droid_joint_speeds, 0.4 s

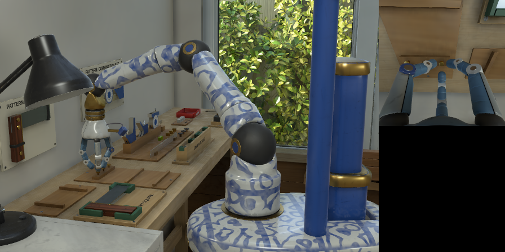R joints 68 50 52 81 -40 69 -52, 491 -325 48, 0 0 -100, 75 66 0, 23, tips 0 -20 147, 17 10 146, -17 10 146. Torso joints 480. Camera 288 1260 533, -5 -97 -22, -100 6 -1

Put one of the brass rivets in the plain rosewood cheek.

[-0.02, 0.04, -0.04, 0.03, -0.03, -0.07, 0.02, 0.83, 0.000, 0.000, 0.000, 0.000, 0.000, 0.000, 0.000, 0.000, 0.000, 0.000]
